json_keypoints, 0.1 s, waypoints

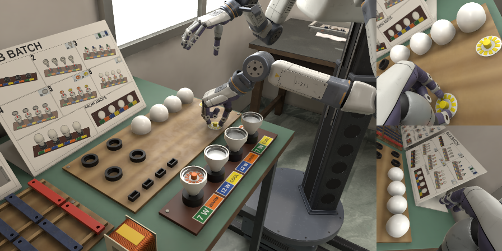R 449 29 987, 30 16 -94, 83 44 34, 96, tips 15 -12 123, 21 106 124, 4 106 125, -13 107 122, -28 104 102. L 411 254 845, 0 0 -100, -97 24 0, 10, tips 15 -29 124, 15 -65 126, 7 -43 74, -10 -40 66, -22 -39 59. Base. Camera 489 1061 1358, 0 -84 -55, -100 -1 1
{"right": {"points": [413.3, 10.7, 1100.4, 401.0, 3.7, 967.9, 497.3, 55.2, 1007.0], "thumb": [14.9, -12.1, 123.1], "index": [21.1, 105.7, 124.2], "middle": [4.0, 106.3, 125.3], "ring": [-12.5, 106.7, 121.6], "little": [-28.1, 104.4, 102.2]}, "left": {"points": [410.8, 254.1, 965.3, 396.3, 257.7, 845.2, 425.8, 250.5, 845.3], "thumb": [15.0, -28.9, 124.3], "index": [15.5, -65.2, 125.6], "middle": [6.7, -43.2, 74.1], "ring": [-9.5, -40.0, 65.6], "little": [-21.7, -39.1, 59.5]}, "base": [0.0, 0.0, 0.000]}

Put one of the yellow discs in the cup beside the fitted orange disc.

{"right": {"points": [413.3, 10.1, 1101.3, 401.0, 3.1, 968.8, 497.3, 54.6, 1007.9], "thumb": [14.9, -12.0, 123.1]}, "left": {"points": [410.7, 253.9, 964.9, 399.5, 256.7, 844.9, 422.3, 251.1, 844.9], "thumb": [15.0, -33.9, 124.3], "index": [15.5, -59.3, 125.6], "middle": [6.6, -43.3, 74.3], "little": [-20.7, -39.4, 59.9]}, "base": [0.4, -0.3, 0.000]}
